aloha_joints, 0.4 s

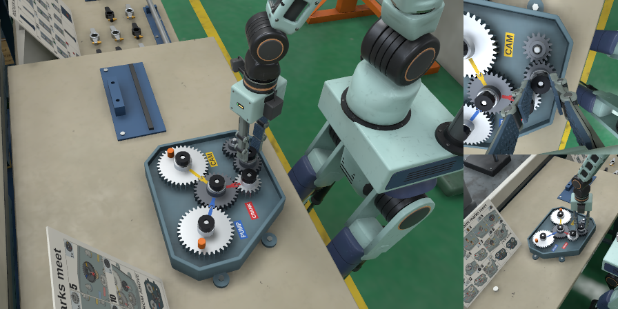R joints -12 9 -19 146 6 26 -127, 298 -32 101, 0 -1 -100, -91 -42 0, 31. Torso joints 405. Base. Camera 605 551 828, -27 -60 -75, -94 34 7
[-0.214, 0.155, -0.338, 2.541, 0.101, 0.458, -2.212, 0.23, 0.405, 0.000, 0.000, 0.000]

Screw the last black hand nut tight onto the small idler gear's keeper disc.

[-0.214, 0.155, -0.338, 2.541, 0.101, 0.458, -2.212, 0.33, 0.405, 0.000, 0.000, 0.000]
